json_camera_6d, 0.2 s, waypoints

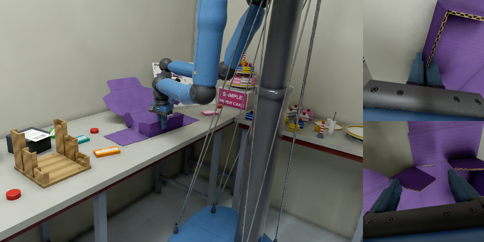R -94 -86 1627, -6 94 33, 78 25 -58, 89. L -93 24 1451, 2 88 48, -78 -29 55, 8. Camera 559, 6 -94 -34
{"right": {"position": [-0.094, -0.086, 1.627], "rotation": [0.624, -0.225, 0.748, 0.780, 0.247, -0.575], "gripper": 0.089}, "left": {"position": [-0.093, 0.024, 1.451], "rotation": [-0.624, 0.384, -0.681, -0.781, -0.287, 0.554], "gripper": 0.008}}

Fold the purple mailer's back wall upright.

{"right": {"position": [-0.077, -0.077, 1.614], "rotation": [0.605, -0.224, 0.764, 0.794, 0.239, -0.559], "gripper": 0.088}, "left": {"position": [-0.094, 0.029, 1.453], "rotation": [-0.607, 0.388, -0.694, -0.795, -0.288, 0.535], "gripper": 0.000}}
